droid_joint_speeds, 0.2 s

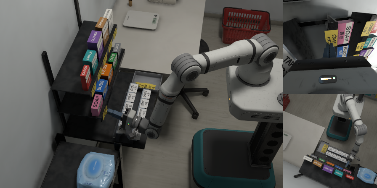R joints -31 76 88 47 -88 79, 728 215 139, 95 -28 14, -14 3 99, 0. Torso joints 585. Camera 487 1201 1446, 6 -65 -76, -100 -9 0

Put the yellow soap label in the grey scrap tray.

[-0.02, -0.01, 0.04, 0.02, -0.03, 0.02, 1.00, 0.000]
